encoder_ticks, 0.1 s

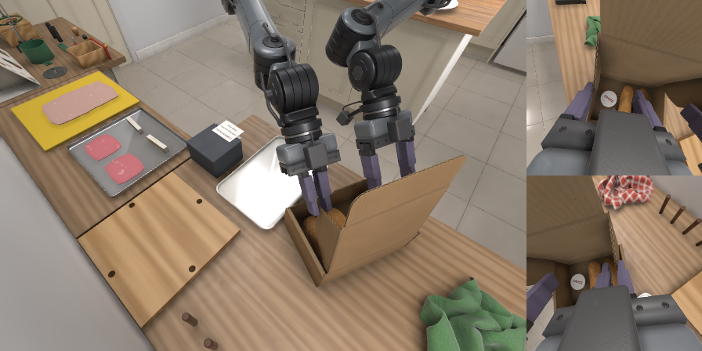R joints -6 3 -27 96 -6 -47 2, 462 -1 1048, 55 37 -75, 52 -85 -3, 15. L joints -16 -9 -37 98 73 -32 -4, 375 133 1049, 55 37 -74, 59 -80 4, 73. Torso joints 741. Base. Camera 715 -48 1446, -60 -13 -79, -20 98 -1
1974,2079,1745,3135,1976,1515,2070,15,1863,1949,1630,3161,2876,1680,2007,73,741,0,0,2048

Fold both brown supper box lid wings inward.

1935,2102,1751,3122,1976,1621,2065,14,1842,1957,1603,3104,2852,1757,2089,72,741,0,0,2048
